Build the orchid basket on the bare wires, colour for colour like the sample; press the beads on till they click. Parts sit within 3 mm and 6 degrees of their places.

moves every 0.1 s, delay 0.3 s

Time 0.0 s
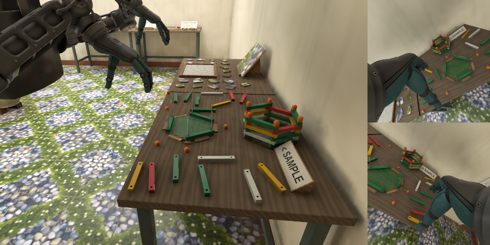C529 R464550403500600500599500489096t515488623i521606624m504606625r487607622e396537333 L471535495500600500401500511096t515512623i521394624m504394625r487393622e425520581

hold
B500505495
B500517482
B500533464
B499547448
B497556439
B495558437
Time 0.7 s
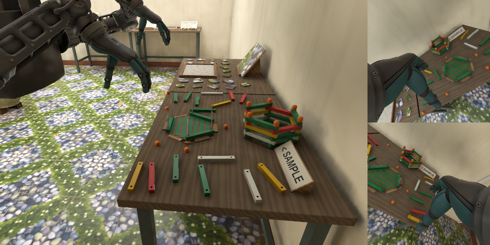C529 R463549403500600500599500487096t515488623i521606624m504606625r487607622e394537335 L472535495500600499401500513096t515512623i521394624m504394625r487393622e428520582

B493552443
B493539456
B496521474
hold
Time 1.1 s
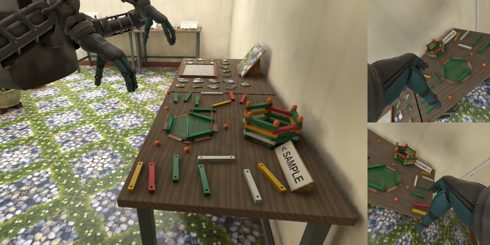C529 R452550408500600500595500470096t515488623i521606624m504606625r487607622e375537350 L477535497500600500405500530096t515512623i521394624m504394625r487393622e447520589

hold
hold
hold
hold
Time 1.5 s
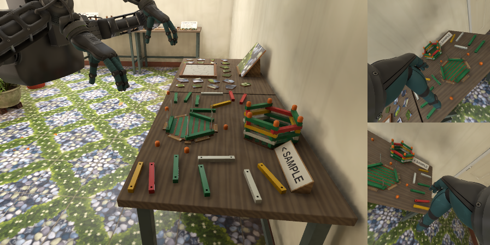C529 R448550410500600500593500464096t515488623i521606624m504606625r487607622e364537360 L479535497500600500407500536096t515512623i521394624m504394625r487393622e457520592

hold
hold
hold
hold
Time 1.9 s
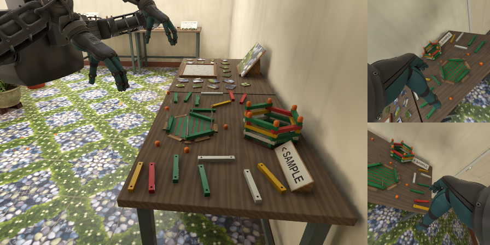C529 R448550409500600500593500464096t515488623i521606624m504606625r487607622e364537359 L479535497500600500407500536096t515512623i521394624m504394625r487393622e457520591

hold
hold
Lr500501500
Li501500500m501500500r500518501
Li502500500r501548490
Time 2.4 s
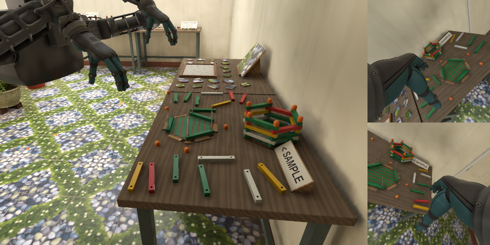C529 R448550409500600500593500464096t515488623i521606624m504606625r487607622e364537359 L479535496500600500407500536096t515512623i521394624m504394625r487393622e457520591

Lm502500500r502563461
Li502500500r502546449
Lr502519455
hold
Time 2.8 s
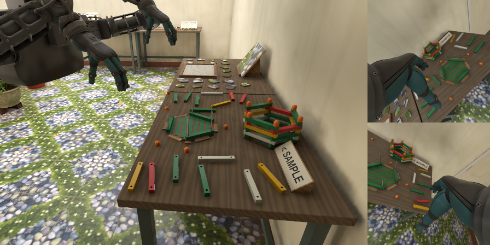C529 R448550409500600500593500464096t515488623i521606624m504606625r487607622e364537359 L479535496500600500407500536096t515512623i522395624m505394625r488427619e457520591

hold
hold
Rr500499500
Ri501500500m501500500r500482501
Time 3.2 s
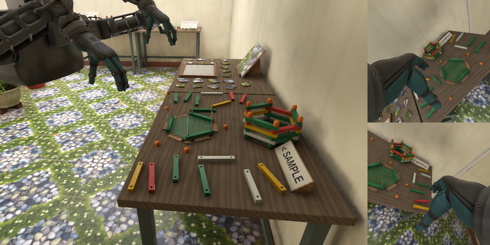C529 R448550409500600500593500464096t515488623i521606624m504606625r487607622e364537359 L479535496500600500407500536096t515512623i524395624m506394625r490459567e457520591

Ri502500500r501452490
Rm502500500r502437461
Ri502500500r502454449
hold
Rr501497479
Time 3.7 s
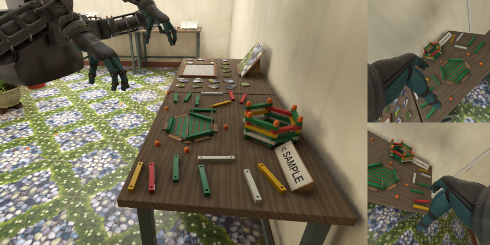C529 R448550409500600500593500464096t515488623i522605624m505606625r488573619e364537359 L479535496500600500407500536096t515512623i524395624m506394625r490460566e457520591

Rr500500492
Rt500504501i500494501m500495500r500500495 L501501501t500496501i500506501m500505500
R501502498500499500500t500512501i500485501m500488500 L506506505500504500500t500488501i500515501m500512500
R501505495500497500500t500511501i500486501m500488500 L513514511500508500500t500489501i500514501m500512500
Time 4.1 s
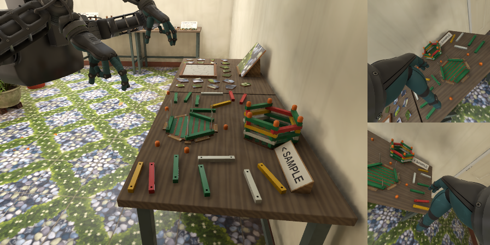C529 R448550409500600500593500464096t515488623i524605624m506606625r490540570e364537359 L479535496500600500407500536096t515512623i524395624m506394625r490460566e457520591

R502508492500495500500t500513500i500489500m500488500 L519521517500511500500t500487500i500511500m500512500
R502510490500494500500t500512500i500489500m500488500 L522525520500513500500t500488500i500511500m500512500
R503512488500493500500t500513500i500489500m500488500 L525526521500515500500t500487500i500511500m500512500
R504513487500493500500t500514500i500489500m500488500 L526527521500515500500t500486500i500511500m500512500
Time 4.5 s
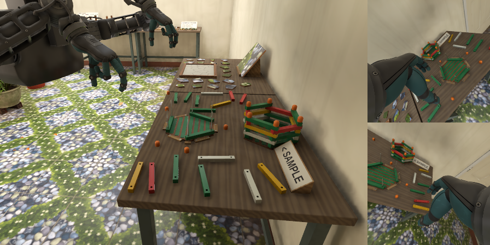C529 R448551408500600500594500466079t515499624i524591626m506595625r490540566e363538359 L482539499500600500410500543079t515501624i524409626m506405625r490460566e455522595

R504513487500493500500t500512500i500488500m500488500 L525527521500515500500t500488500i500512500m500512500
R503513487500493500500t500510500i500488500m500488500 L525527521500515500500t500490500i500512500m500512500
R503513487500492500500t500509500i500494500m500489500 L525526521500515500500t500491500i500506500m500511500
R503513487500492500500t500502500i500496500m500495500 L525526521500515500500t500498500i500504500m500505500
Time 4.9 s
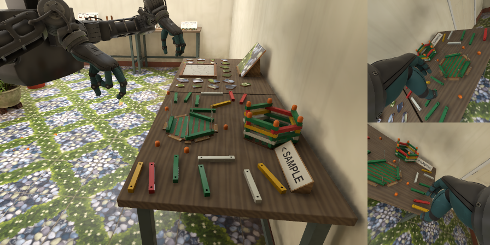C529 R449556403499600500597501475050t515514624i524578626m506580625r490540566e358539358 L492550508500600500420500560050t515486624i524422626m506420625r490460566e448528605

R504513487500493499500t500503500m500497500 L525526521500515500500t500497500m500503500
R504513487500493499500t500499500 L526526522500515499500t500501500
R503513487500492500500t500506499i500496499m500496499r500500499 L525527522500515499500t500494499i500504499m500504499r500500499
R503513487500492500500t500502499i500498499m500499499r501500500 L525527521500515500500t500498500i500501500m500501500r499500500
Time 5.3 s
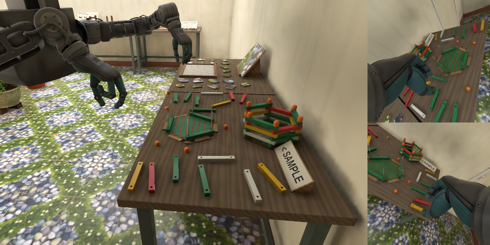C529 R451561398499600500599501486031t515523624i524569626m506569625r490540566e353541357 L502560516499600500435499576031t515477624i524431626m506431625r490460566e443532611

R503513487500493500500t500508499i499496499m500496499r500500498 L525526521500515500500t500493499i499504499m500503499r500500499
R504513487500493500500t500500501i500502500m500501500r500500501 L525526520500515500500t500500501i500498500m500498500r500500501e505504495
R504513487500493500500 L526526521500515499500
R504513487500492500500r500500501 L526526521500515499500t500502500
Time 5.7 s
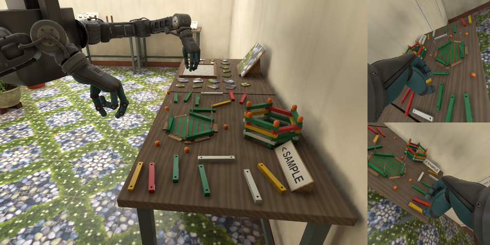C529 R452566393500600500600500497025t515526624i524566625m506567625r490540566e348542357 L512571525499600500452499588026t515474624i524433625m506433625r490460566e442535612

R503513487499492500500t500499500m500501501 L525527521500515500500t500501500
R503513487500493500500 L525527521500515500500
R503512488500494500500 L525526521500515500500
R503510490500494500500 L526526521500515499500
